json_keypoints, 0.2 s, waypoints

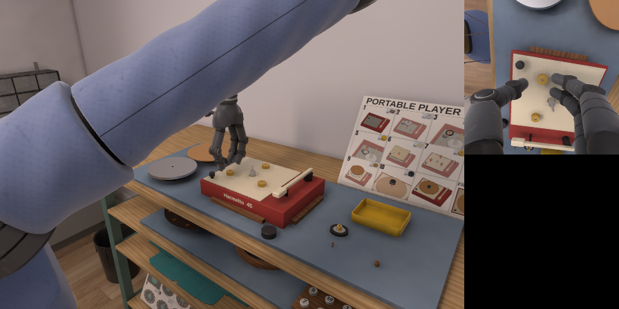R 697 -60 115, -1 0 -100, 100 9 -1, 41, tips 0 -37 177, 15 27 178, -15 27 178. Base. Camera 29 -657 506, 69 61 -39, 65 -76 -3
{"arm": {"points": [698.3, -60.6, 235.5, 666.6, -63.3, 115.8, 727.8, -57.6, 115.2], "thumb": [0.0, -37.1, 177.1], "index": [15.2, 26.9, 178.3], "middle": [-15.2, 26.8, 178.2]}, "base": [0.0, 0.0, 0.000]}

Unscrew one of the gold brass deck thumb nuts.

{"arm": {"points": [699.2, -62.9, 224.1, 675.1, -65.1, 104.3, 720.7, -61.2, 103.8], "thumb": [0.0, -26.1, 177.1], "index": [15.2, 23.9, 178.2], "middle": [-15.2, 23.9, 178.2]}, "base": [0.1, 0.6, 0.000]}
